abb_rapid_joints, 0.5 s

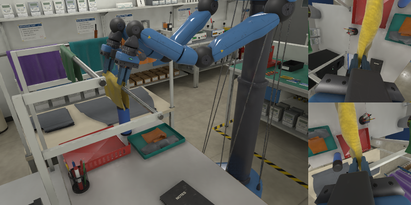R joints 1 46 85 1 -109 -91, 714 -223 491, 37 0 -93, 93 1 37, 13. L joints -25 54 68 -9 -101 -68, 713 -36 490, 37 0 -93, -93 -2 -37, 13. Torso joints 841. Base. Camera 1032 823 834, -43 -78 -45, -86 50 -5
T_ROB_R: MoveAbsJ [0.8,45.8,84.9,0.5,-108.8,-91.0], vmax, fine, tool0;
T_ROB_R: g_MoveTo 13.4;
T_ROB_L: MoveAbsJ [-24.6,54.1,67.6,-9.2,-101.5,-67.8], vmax, fine, tool0;
T_ROB_L: g_MoveTo 13.4;
Set_torso [840.7];
Set_base [0.0,0.0,0.0];

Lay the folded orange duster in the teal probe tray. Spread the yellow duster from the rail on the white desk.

T_ROB_R: MoveAbsJ [0.8,46.0,85.7,0.5,-109.7,-91.0], vmax, fine, tool0;
T_ROB_R: g_MoveTo 9.2;
T_ROB_L: MoveAbsJ [-24.7,54.2,68.6,-9.3,-102.4,-67.9], vmax, fine, tool0;
T_ROB_L: g_MoveTo 9.2;
Set_base [-0.1,0.1,0.0];
